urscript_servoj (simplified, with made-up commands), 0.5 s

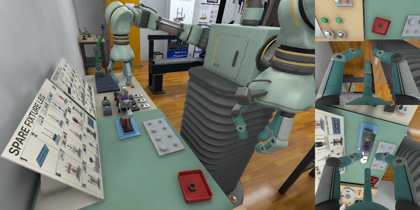R joints 107 29 -99 93 -109 107 48, 518 -127 257, 0 1 -100, -95 32 0, 44, tips 0 -30 146, 26 15 147, -26 15 146. L joints 131 73 -112 127 -111 120 -48, 339 355 290, -1 0 -100, 49 -87 0, 29, tips 0 23 146, 20 -11 146, -20 -11 146. Torso joints 359. Base. Camera 630 490 505, -35 -79 -51, -92 38 4
right: servoj([1.8631, 0.4979, -1.7264, 1.6290, -1.9087, 1.8616, 0.8443])
right: rq_move(176)
right: set_thumb([0.000, -0.030, 0.146])
right: set_index([0.026, 0.015, 0.147])
right: set_middle([-0.026, 0.015, 0.146])
left: servoj([2.2946, 1.2728, -1.9557, 2.2214, -1.9351, 2.0958, -0.8398])
left: rq_move(202)
left: set_thumb([0.000, 0.023, 0.146])
left: set_index([0.020, -0.011, 0.146])
left: set_middle([-0.020, -0.011, 0.146])
set_torso([0.359])
set_base([0.000, 0.000, 0.0000])

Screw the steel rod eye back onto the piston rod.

right: servoj([2.0136, 0.7032, -1.6845, 1.9147, -1.8455, 1.9764, 0.8812])
left: servoj([2.2936, 1.2727, -1.9564, 2.2194, -1.9355, 2.0950, -0.8414])
left: rq_move(203)
left: set_thumb([0.000, 0.022, 0.146])
left: set_index([0.020, -0.012, 0.146])
set_base([0.000, 0.000, 0.0001])
